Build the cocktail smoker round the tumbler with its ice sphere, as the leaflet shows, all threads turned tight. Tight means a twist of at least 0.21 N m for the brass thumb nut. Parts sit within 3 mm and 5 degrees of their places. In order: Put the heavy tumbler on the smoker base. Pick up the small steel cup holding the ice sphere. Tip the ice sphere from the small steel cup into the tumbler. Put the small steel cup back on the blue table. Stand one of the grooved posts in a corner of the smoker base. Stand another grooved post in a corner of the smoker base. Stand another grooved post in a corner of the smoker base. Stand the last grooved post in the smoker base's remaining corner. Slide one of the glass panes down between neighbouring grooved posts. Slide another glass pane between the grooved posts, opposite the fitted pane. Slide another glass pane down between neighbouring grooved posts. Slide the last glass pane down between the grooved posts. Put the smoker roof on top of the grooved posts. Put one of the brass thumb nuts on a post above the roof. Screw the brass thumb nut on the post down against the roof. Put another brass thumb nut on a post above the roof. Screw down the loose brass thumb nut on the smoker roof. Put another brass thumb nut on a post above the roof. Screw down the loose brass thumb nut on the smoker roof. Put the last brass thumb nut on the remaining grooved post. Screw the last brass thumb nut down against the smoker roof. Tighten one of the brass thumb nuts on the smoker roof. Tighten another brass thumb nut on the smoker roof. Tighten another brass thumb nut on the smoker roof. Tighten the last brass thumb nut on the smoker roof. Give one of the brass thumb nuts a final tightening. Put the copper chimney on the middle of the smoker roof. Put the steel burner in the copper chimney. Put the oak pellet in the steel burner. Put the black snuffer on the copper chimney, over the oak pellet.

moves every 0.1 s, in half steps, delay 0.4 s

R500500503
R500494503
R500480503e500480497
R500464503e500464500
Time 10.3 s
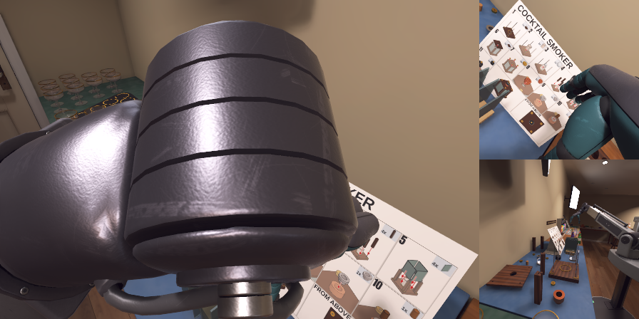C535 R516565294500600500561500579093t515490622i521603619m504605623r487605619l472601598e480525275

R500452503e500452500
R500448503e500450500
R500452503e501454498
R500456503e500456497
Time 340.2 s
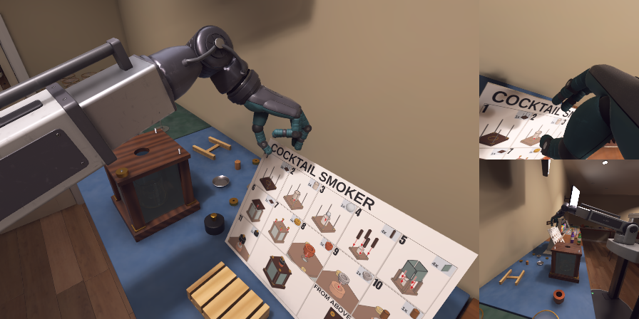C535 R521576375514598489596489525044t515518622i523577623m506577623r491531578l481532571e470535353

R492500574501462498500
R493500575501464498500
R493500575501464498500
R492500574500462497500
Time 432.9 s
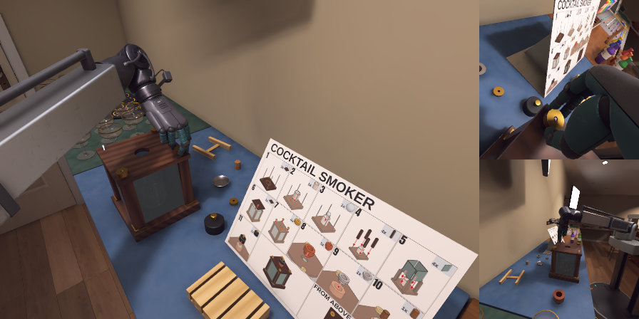C535 R460596403500600501577501436020t514530622i524565622m506564622r492528565l483531556e431547392

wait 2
R504498498500494500500t503513496i499494499m500496499
R504496498500482500500t501504499i500498500m500499500r500500499
R506496499500448500500t500499500i500501500m500501500r500500501
R506498499500412500500r499500500
R504500498498394499500t499500500i500501500m500501500r500500499
R503500500500390497500i500502500m500501500r500500499
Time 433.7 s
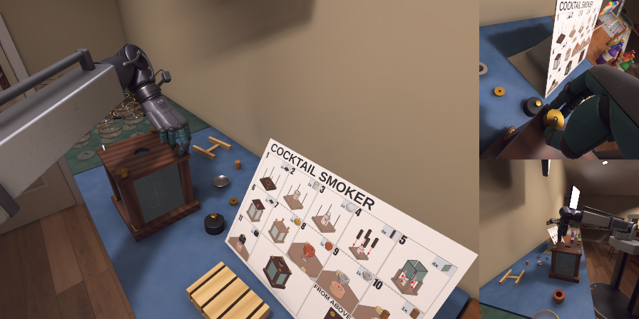C535 R460596403500600501581501441021t515529622i524565623m506565622r492528565l483531556e430547391

R503498500501390498500t499498499i500504500m500504500
R501498498502390501500t499497499
R503500500502388501500i500501500
R503500500503390500500t500497500r500500503l500500502
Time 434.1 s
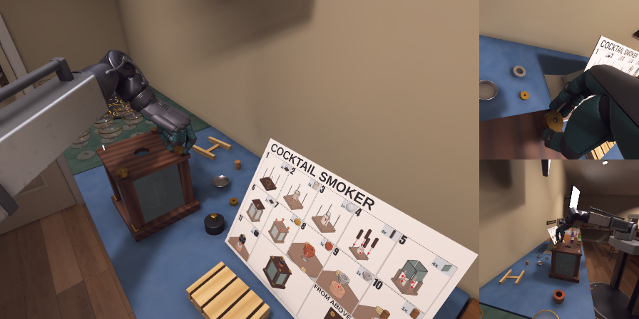C535 R460596403499600499599501510025t514526623i524566623m506566622r492528565l483531556e428547372

R503500500502390501500t501499500i500501500m500502500r500500505l500499506
R500500500502390501500i500502500r499502509l499500506
R502500501502390501500i500503500m500502500l499501509
R503500500502390501500m500501500l499501506
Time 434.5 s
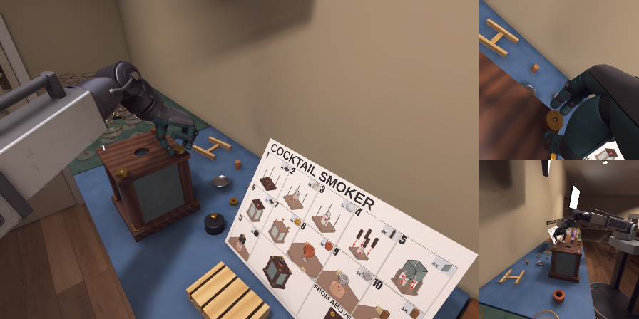C535 R460596403500600499560501580031t513523622i524569623m506570622r492528566l483531557e439548355

R503500500500390503500m500501501r500501504l500501506
R501498498500398503500r500501503l500500504
R503498500500436503500l500501504
R503498500500474503500
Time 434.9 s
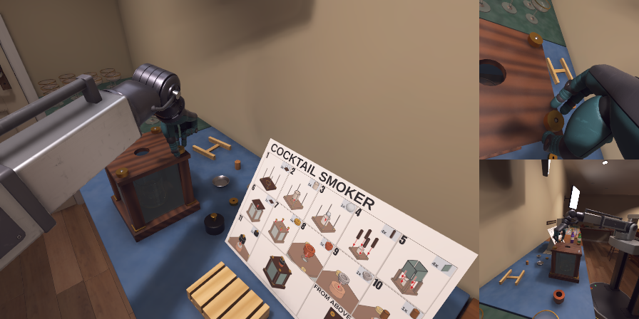C535 R460596403502600499482501598034t514523622i524572623m506572622r491530575l482532566e457547354

hold
R500500500499500502500
Rt501501500i500501500m500498500
Rt501504501i500498501m500495500
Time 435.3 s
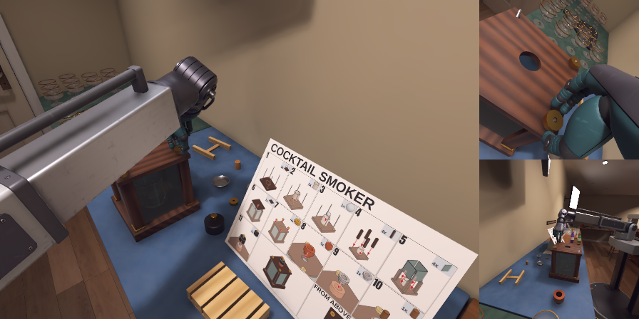C535 R460596403501600501438500578034t514523622i524572623m506572623r491531578l482532570e468547361

Ri500494501m500495500
Rt500504500i500493500m500495500
Rt500505500m500495500
Rt500504499i499496500m500499500
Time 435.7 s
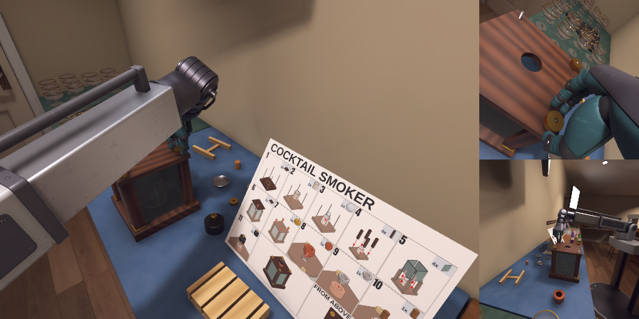C535 R460596403500600500438500578032t515524622i524572623m506570623r491531578l482532570e468547361

R503500500500508500500t501509497i499495499m500497498r500499497l501500499
R503500500500542500500t501515495i499492498m500495497r500499496l501499496
R502500501500578500500t501516495i499492498m500493497l502499496
R502500501500594500500t502516495i499492498r500499496l502499496
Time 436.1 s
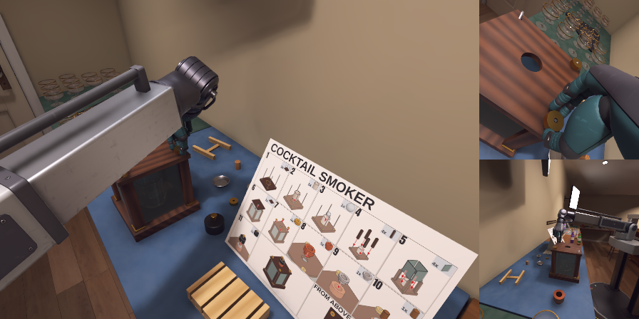C535 R460596403500600500438500578024t515527623i524565623m506565623r491531578l482532570e468547361

R503498500502598501500t503517494i499492498m500494498r500499496l502500496
R503498500503598500500t504518494i498491498m500493498r500499496l501499496
R503498500501600498500r500499496l501499496
R504498501501598498500r500499496l500499496
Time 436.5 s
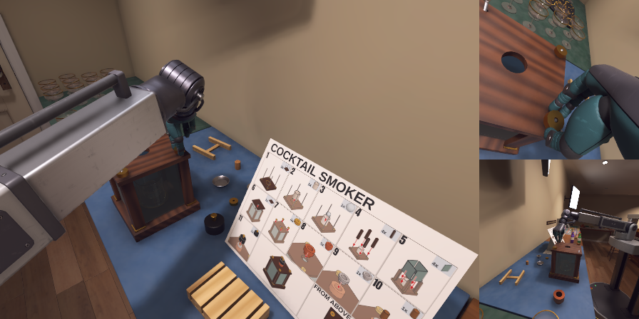C535 R460596403500600499482501598020t514528622i524563623m506564622r491530575l483531566e458548354

R504498501501598498500
R503498500500600500500r500499496
R503498500500600500500t504517494r500500496l500501498
R504498498498598499500
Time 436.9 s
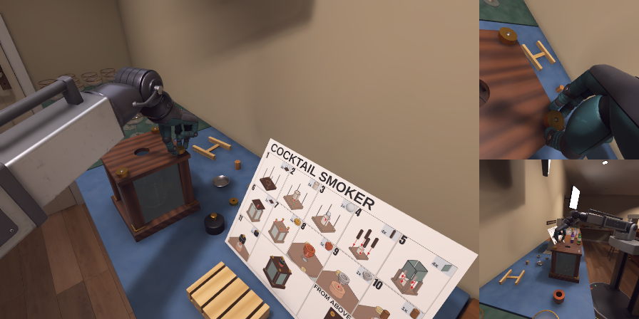C535 R460596403499600500551501586020t514529622i524564623m506564622r492529571l484530560e441548354

R504498498498600499500t504516495r500500496
R503498500498598499500
R503498500499600502500
R503498500499598502500
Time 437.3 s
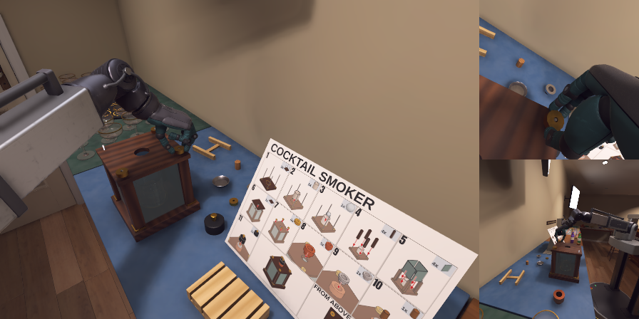C535 R460596403499600501596501529020t515529622i524564623m506564622r492529567l483531557e429548366

R503498500497590500500t502515495i499491498m500494498r500500497
R503496500497558500500
Rt503514495m500495498
Rt504514496
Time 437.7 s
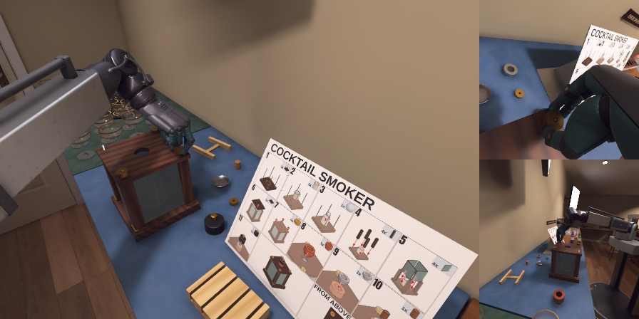C535 R460596403499600502590501457020t515529622i524564623m506564622r492528565l483531557e429547386

hold
Rt503513496i498492498
hold
hold
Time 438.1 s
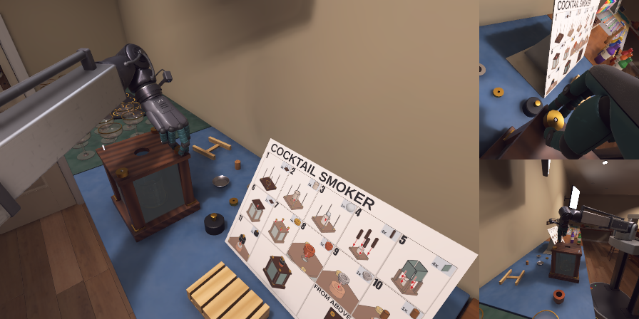C535 R460596403500600501577501436020t515529622i524564623m506564623r492528564l483531556e431547392

R501494498t504513496
hold
hold
R503496500500494500500t502510497i499494499m500496499r500500499
R503496500500482500500t500504499i500498500m500499500l501500500
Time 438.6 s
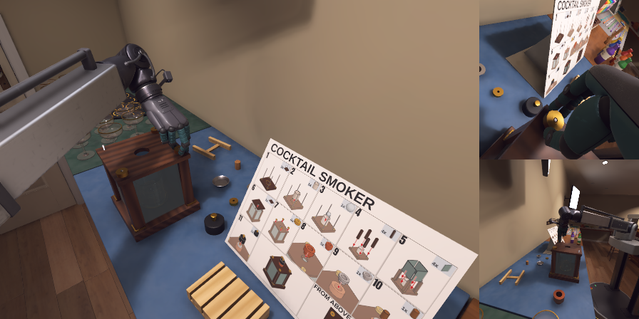C535 R460596403500600501577501436020t515528622i524564623m506564622r492528564l483531556e431547393

R503496500500448500500t499500500i500501500m500501500r499500500l500500499
R504496498500412500500t500499500r499500500l500500501
R501498498500392500500t500499500i500501500r500500499l500500501
R503500500501390498500i500502500m500501500r501500500l500500501
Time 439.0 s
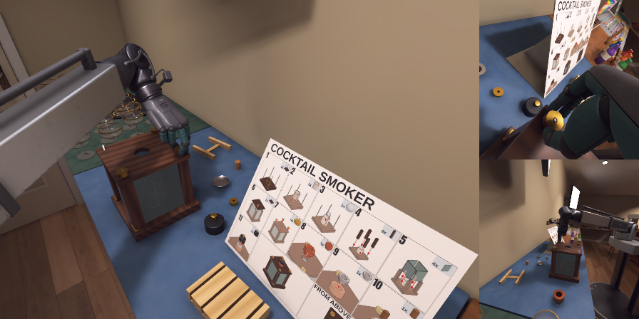C535 R460596403500600500579501439021t516528622i524564623m506565623r492528564l483531556e431547391

R503500500501390498500t500497500i500503500m500503500
R501502498500390500500t499495499i500507500m500506500r500500503l500500502
R501502498502390501500i500505499r500499505l500500508
R503502500502390501500t500499500r499502508l500501510
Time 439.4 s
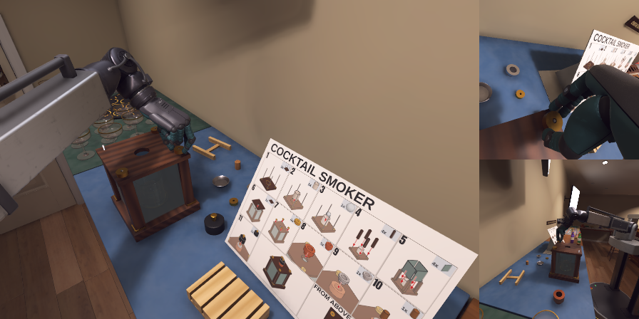C535 R460595403499600499600501500024t515526622i524565623m506566623r492528565l483531556e428547372

R503500500502390501500i500501500r499501506l500500506
R503500500502390501500r499501504l500500505
R503500500502388501500r500501503l500500505
R503500500500392503500r500501503
